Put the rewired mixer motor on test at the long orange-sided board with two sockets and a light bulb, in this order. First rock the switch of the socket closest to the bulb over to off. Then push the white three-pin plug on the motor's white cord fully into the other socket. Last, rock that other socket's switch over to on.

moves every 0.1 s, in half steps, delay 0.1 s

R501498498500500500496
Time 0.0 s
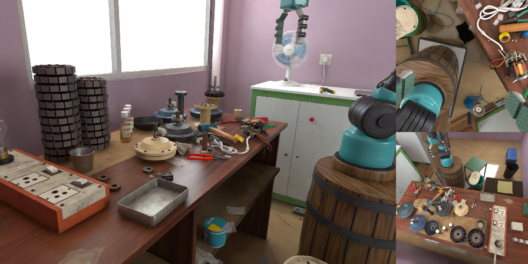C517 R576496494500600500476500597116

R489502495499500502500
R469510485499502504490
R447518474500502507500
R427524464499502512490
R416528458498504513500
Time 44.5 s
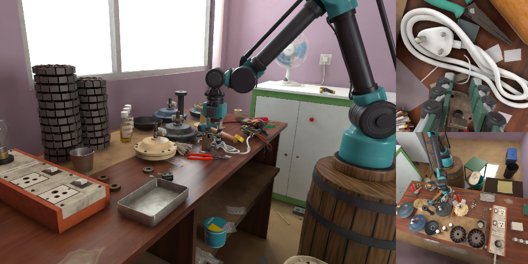C517 R519592509501600500592499460022

hold
hold
hold
R501498498500500500478
hold
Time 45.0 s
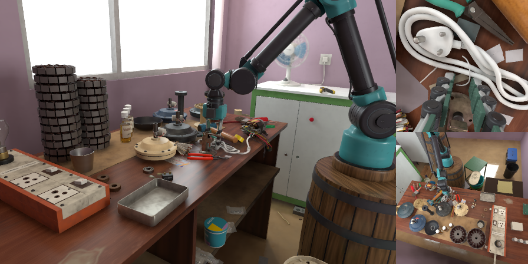C517 R519593509501600500592499460022

hold
hold
hold
hold
hold
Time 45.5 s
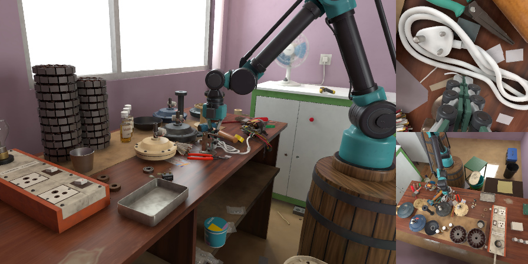C517 R519593509501600500592499460000

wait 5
R502490501
R502484501
R503480500
R503476500
R503474500
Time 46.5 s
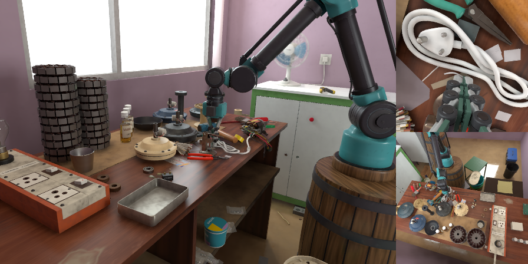C517 R519590509501600500592499460000

R503474500
R501484498
R501492498
hold
hold
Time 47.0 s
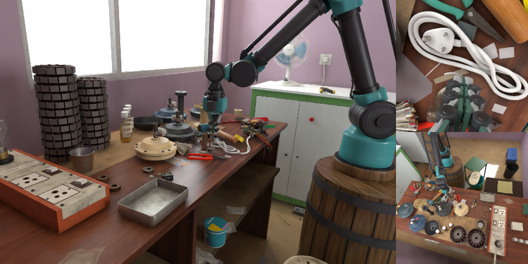C517 R519586509501600500592499460000

R503498500500496500500
R504498498500490500500
R502498497502488501500
R502500497502490501500
R504500498500490500500
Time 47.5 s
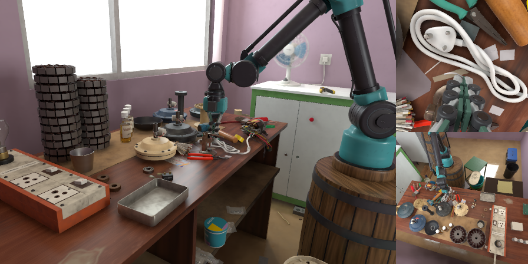C517 R519587509500600501595500467000

R504498498500488500500
R504498498500488500500
R504498498500490500500
R504498498500490500500
R502498497500488500500
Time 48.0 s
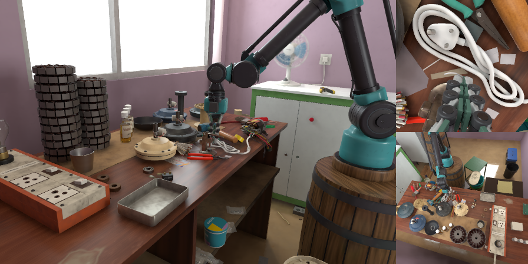C517 R520587509501600500597500477000

R502500497500488500500
R504500498500490500500
R504498498500490500500
R504498498500490500500
R502498497500490500500
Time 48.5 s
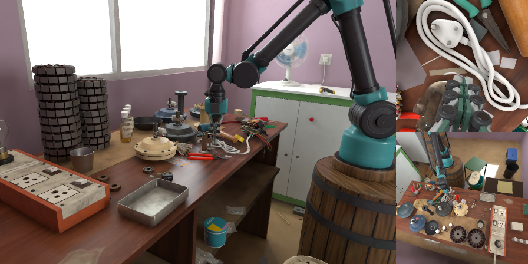C517 R520587508501600500599499487000

R502498497500488500500
R504498498500488500500
R504500498500490500500
R504500498500490500500
R502498497500490500500
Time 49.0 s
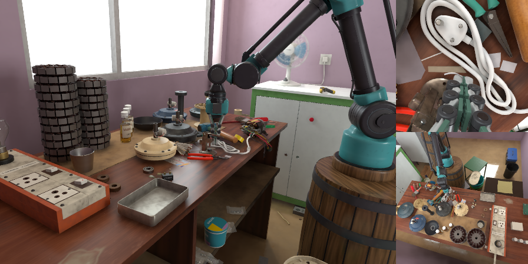C517 R521588508501600500600499498000

R502498497500490500500
R504498498500488500500
R504502498500490500500
R505504496499492502500
R502510497
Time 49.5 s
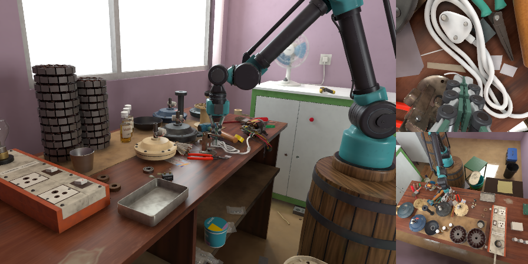C517 R521589507500600500600500507000

R502514497500498500500
hold
R501500498
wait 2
R503498500500500500513
hold
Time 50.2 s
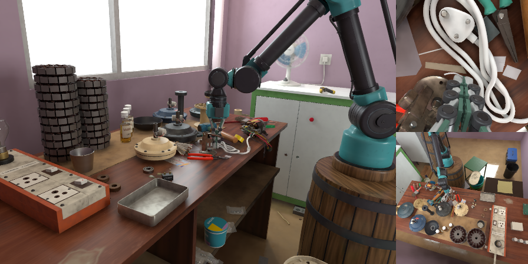C517 R521591507501600500600499508000

R501496498
hold
hold
hold
hold
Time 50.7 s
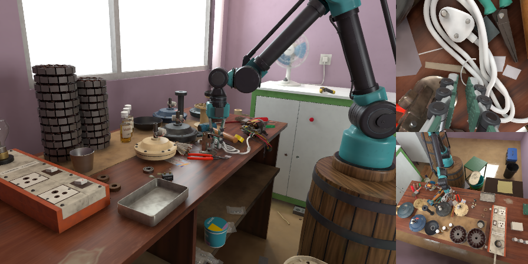C517 R521591507501600500600499508013

hold
R503494500
R502474501
R501454506502496501508
R496444519502486501500
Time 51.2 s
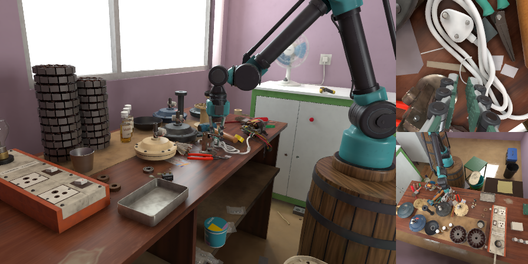C517 R521586508500600500600500509013

R491446533500474500512
R490464530502466501500
R495482521505464504514
R497492515506464505500
R497496515506464505503
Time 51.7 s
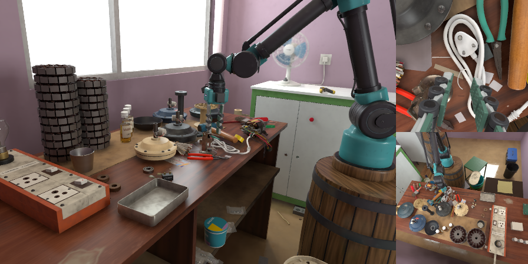C517 R519578514498600502592501538027

R497496515506464505500
R498496513506462505503
R497496510505462506500
R496496512505464506503
R498496513506464505500
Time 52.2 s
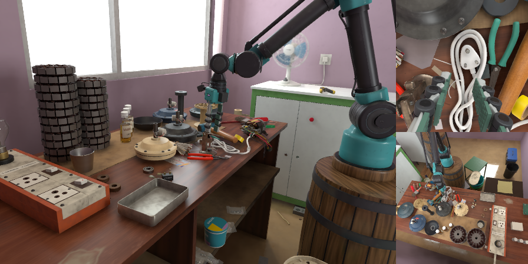C517 R518578518492600506576502565034

R498496513505464504500
R498496513505466504500
R496496512506468505504
R497496510505472504500
R498496509505476504500
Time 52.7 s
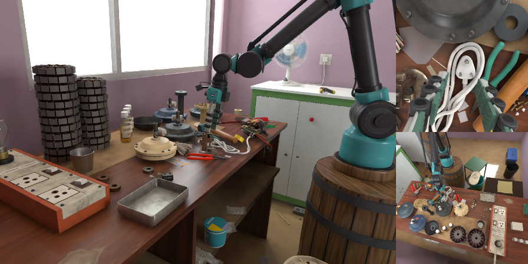C517 R517578522487599507551501586040

R499496504503482502500
R500496503502488501500
R502496501502494501500
hold
hold
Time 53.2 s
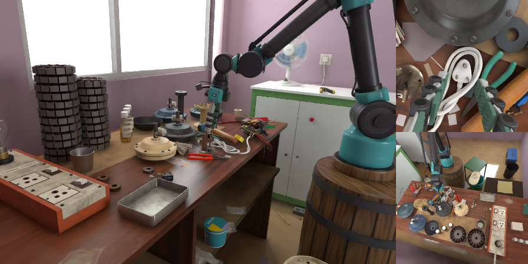C517 R516578523484598508540499592040

hold
R502512501500498500500
R503528502500494500500
R503530502
R502524501
R503520500
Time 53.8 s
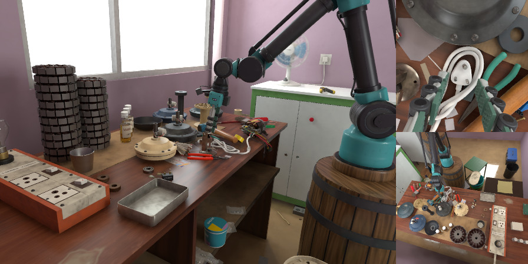C517 R516584524484598507537499593040

R503520500
R501516498
R501512498
R501510498
R501510498
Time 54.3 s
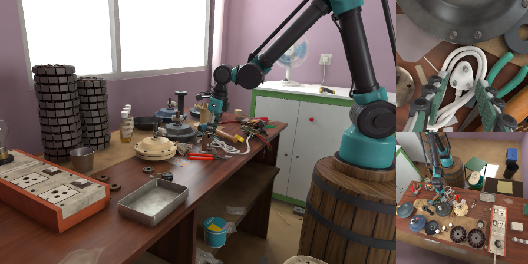C517 R516588524484598507537499593040

R501512498
R501512498
R502514497
R501516496497500500460
R502516497
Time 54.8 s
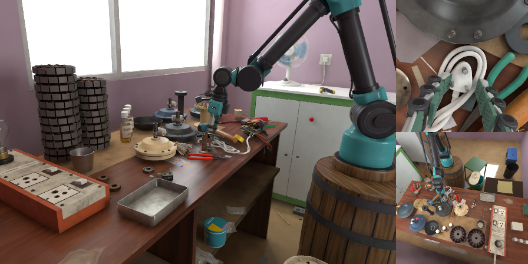C517 R516591524484598508537499593041

hold
hold
hold
hold
hold
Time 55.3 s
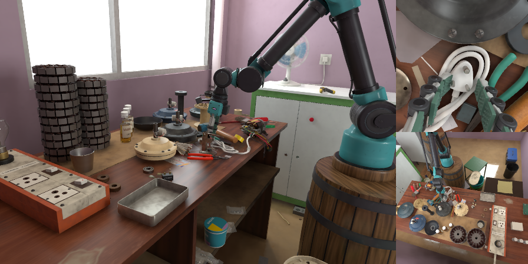C517 R516591524484598507537499593038

hold
R500516503
hold
hold
R500504503
R500490503499500502500
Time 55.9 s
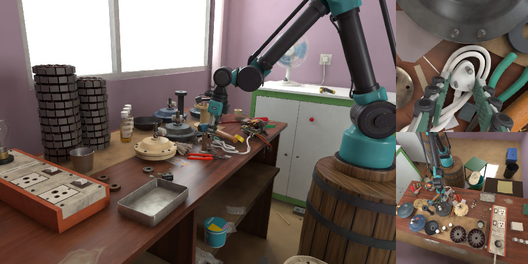C517 R516590523484599507537499593033

R500478503500500503500
R499470502501500506500
R494470501503500510500
R493472500506500512500
R491474498505500514500
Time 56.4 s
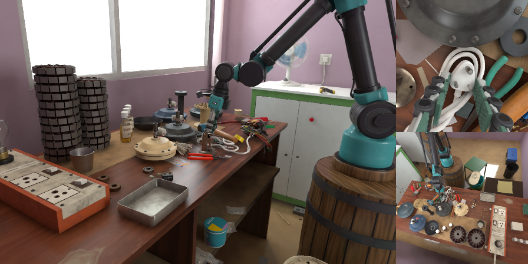C517 R515584524478597509537499593033

R490476500507500515500
R490474500507500518500
R490470500507500518500
R489466502507500520500
R489464502509500522500
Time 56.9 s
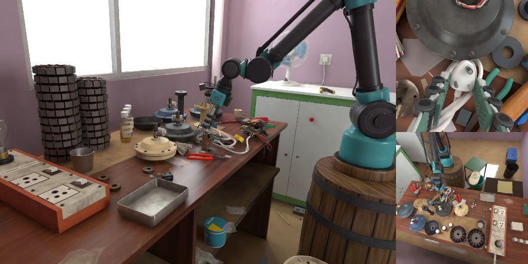C517 R512577525464592515537500593033

R487464501509500522500
R487462501509498522500
R490450503507496520500
R493438502506494519500
R495424504507492518500
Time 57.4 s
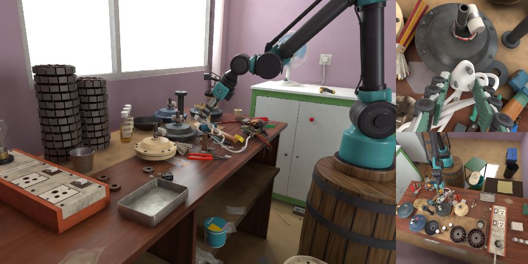C517 R508565525447583520535500594033

R498418506505490516500
R499422504505490514500
R499432504503492512500
R500448503503494510500
R502462501502496507500
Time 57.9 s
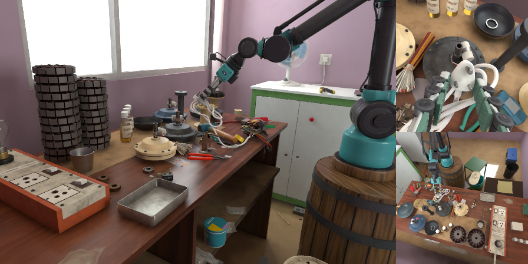C517 R508547527437575518528500596033

R500478500
hold
hold
hold
R495488479500498503500
R486478458500494503500
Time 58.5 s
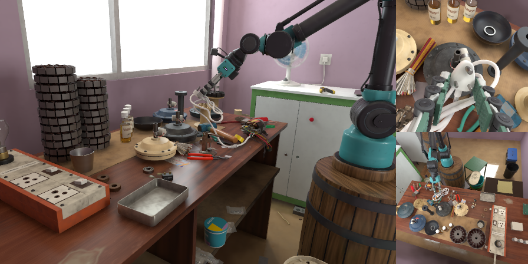C517 R507545527436574518527499596033

R477470436502492504500
R471466421501492506500
R468462415500490507500
R468460412500488507500
R466460411500488507500
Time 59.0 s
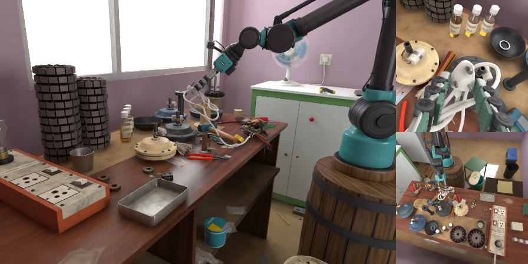C517 R500536508431571515520499598033

R466462411500490507500
R466466411500490507500
R464472411500488507500
R462482417499490504500
R465490422499492504500
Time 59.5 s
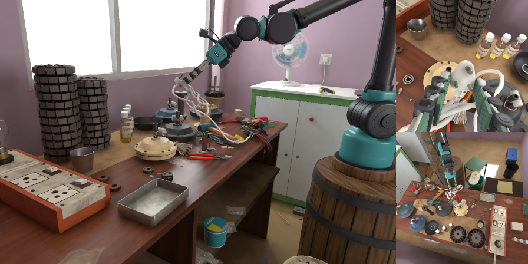C517 R490528484427568508511499599033

R466496425499492504500
R464502427500492503500
R463506428499492502500
R463508428499492502500
R463508428499492502500
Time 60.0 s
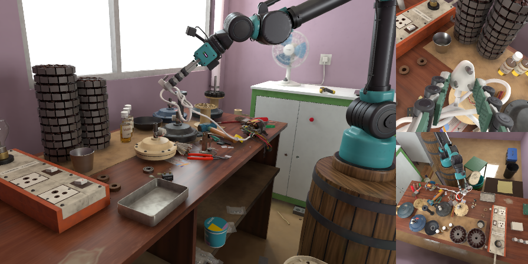C517 R479529464425566504504499600033

R462508427499492502500
R462510427498492503500
R463510428498492503500
R463510428499492502500
R463508428499494502500
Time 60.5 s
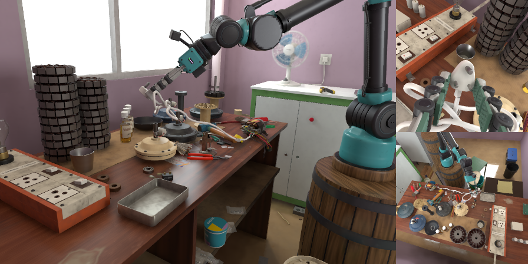C517 R468533444424565498497500600033

R467508434500494503500
R471508441500494503500
R476504455499494502500
R484502468
R493498482
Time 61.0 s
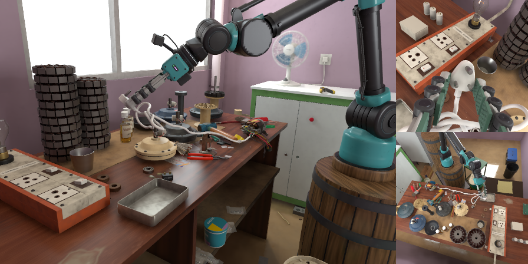C517 R460536429424564495493500600033

hold
hold
hold
R501498498
R494504488
R486510475500502500500
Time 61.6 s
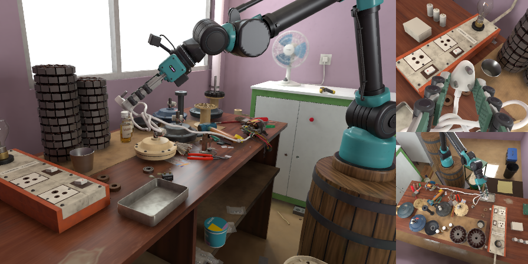C517 R459536427423564494492500600033

R481514469
R481516469500502500500
R482516467498502499500
R482516467498502499500
R479514467500502500500
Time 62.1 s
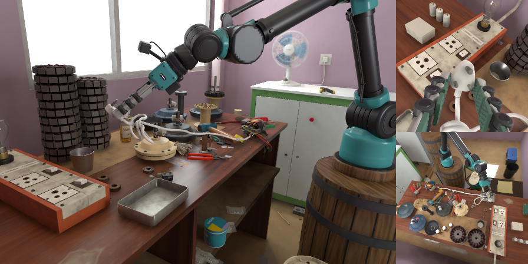C517 R454541419424565496494500600033

R481514469500502500500
R482516467498502499500
R482516467498502499500
R482514467500502500500
R480514466500502500500
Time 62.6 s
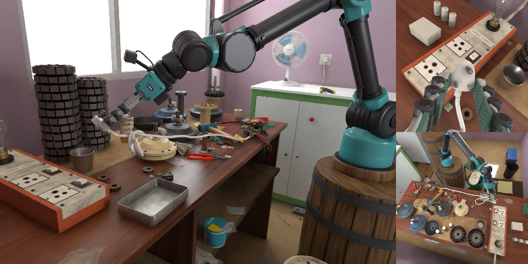C517 R448546410425566497496500600033

R480514466498502499500
R481514469498502499500
R481514469500502500500
R481516469500504500500
R480516466
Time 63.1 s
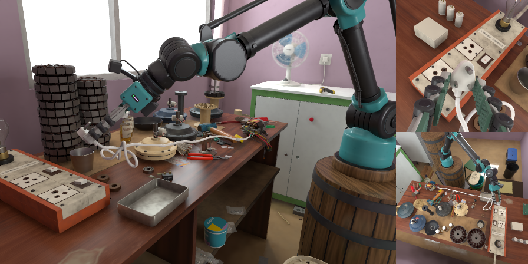C517 R443551401426567499498499600033

R482514467
R483514470498502499500
R483514470
R483512473500502500500
R487510478500502500500
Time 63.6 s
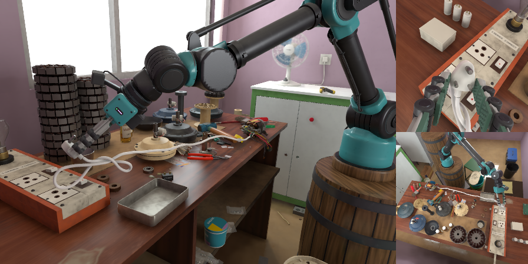C517 R437556392427568500500500600033

R492504487
hold
hold
hold
hold
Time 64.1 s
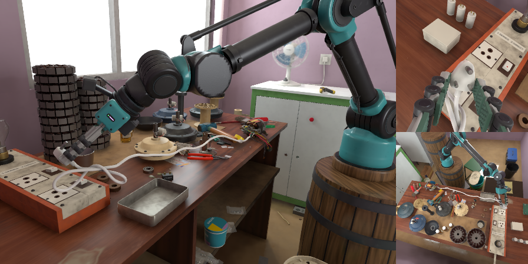C517 R435558390427568501501500600033

hold
R503496502
hold
hold
R502494501
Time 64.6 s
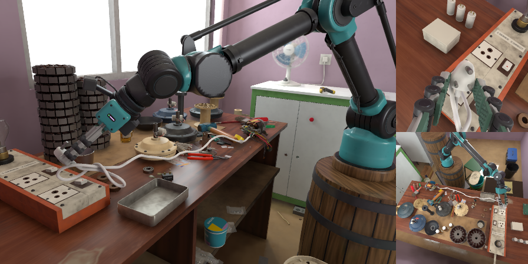C517 R436558390427568501501500600033

hold
hold
hold
R495498494500496500500
R489498485500492500500
R486498482499488502500
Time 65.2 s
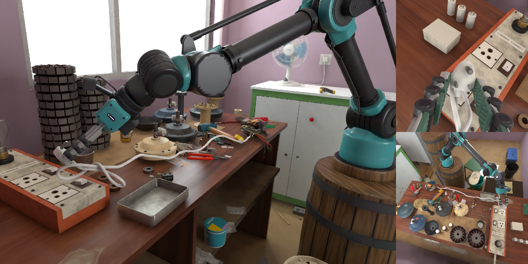C517 R435558389427568499499499600033

R485498479499488502500
R486498482499488502500
R486498482500488503500
R486498482499488502500
R487498481499488502500
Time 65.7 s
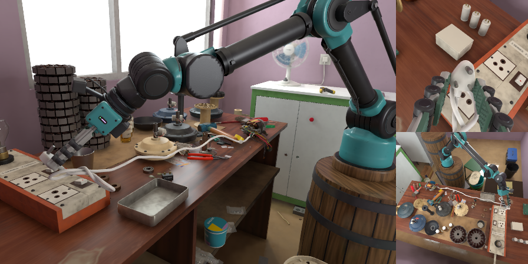C517 R430559384427567491488499599033

R486498482499488502500
R486498482499488502500
R486498482499488502500
R486498482499488502500
R484496481499488502500
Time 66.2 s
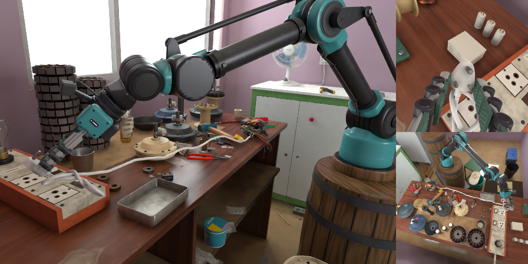C517 R426559379428567483477500597033

R485496479499488502500
R487498481499488502500
R489498485499490502500
R494498491
hold
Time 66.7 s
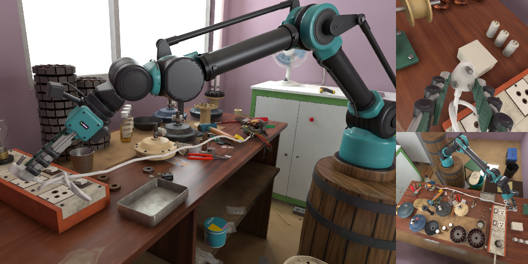C517 R422560374429567476467500594033

hold
hold
hold
hold
R503494502
R513496512500506500500
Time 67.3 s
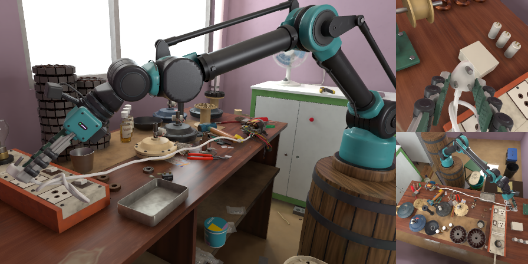C517 R422560374429566476467500594033

R524498525500514500500
R532498534500520500500
R538498540501524498500
R541500542500526497500
R538500543500526497500
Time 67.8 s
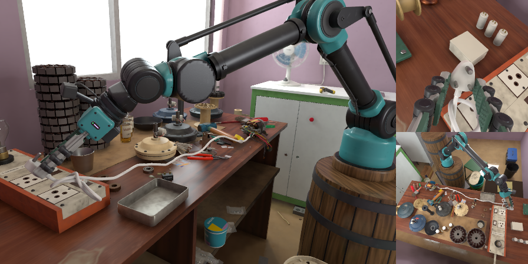C517 R429560381427567487482500598033

R533504539501524498500
R527510535502524497500
R512520524501520496500
R498530516500516493500
R488536509500512493500
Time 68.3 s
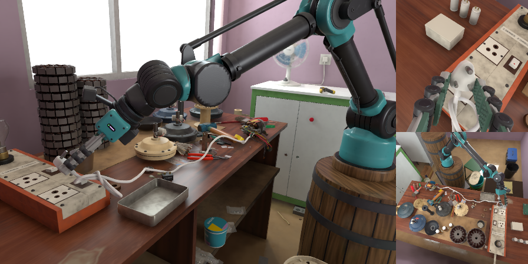C517 R435565390428569501502500600033

R483534503500510493500
R486528499499508494500
R490520500501506496500
R494510501
hold
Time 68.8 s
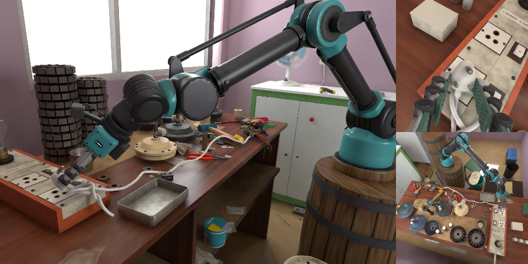C517 R431573390432573507509499600033

hold
hold
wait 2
R499496502
R492500501
R485506504
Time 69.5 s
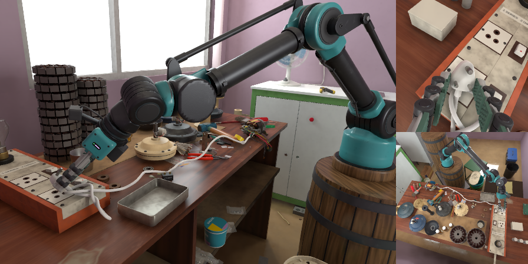C517 R430574390432573507510499600033

R485508504
R489508502500500503500
R492508501499500504500
R493510502499500504500
R494510501501500506500
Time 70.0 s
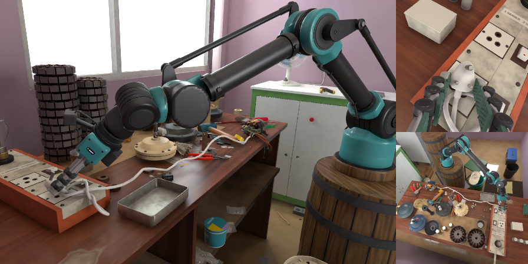C517 R427577391431572507510499600033

R496508499501500506500
R496508499499500504500
R497506500498500506500
R498504499500500510500
R501502498501500513500
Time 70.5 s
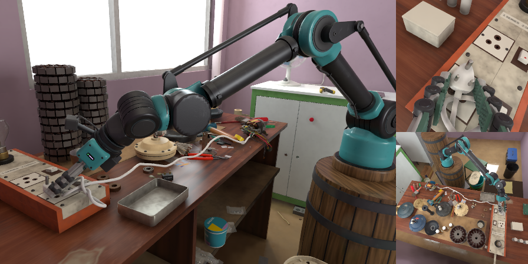C517 R425578391426566508510499600033

R503502500502500514500
R504502498501500516500
R504502498501500516500
R503500500501500516500
R501500498502500514500
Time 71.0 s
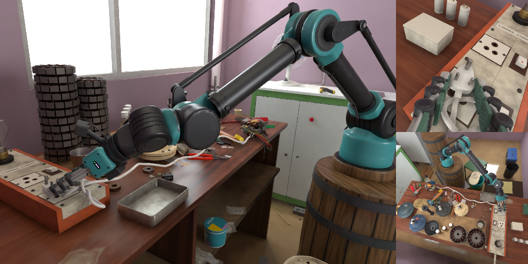C517 R426578391417555508510499600033

R501502498502500514500
R503502500501500516500
R503500500501500516500
R502500501501500516500
R502500501501500516500
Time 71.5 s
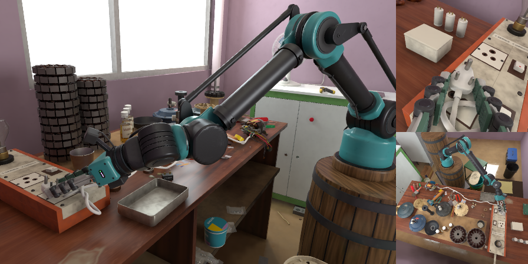C517 R426579391410543509510499600033

R500500500501500516500
R500500500501500516500
R500500500501500513500
R500500500500500510500
hold
